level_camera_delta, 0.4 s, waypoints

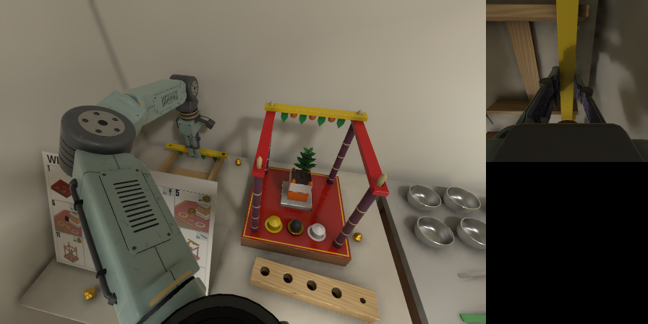R -177 528 611, 0 100 -1, 24 1 97, 23. Base. Head -14 44. Camera 1345, 0 70 72, 100 0 0

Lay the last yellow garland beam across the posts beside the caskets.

R520367467500500500492
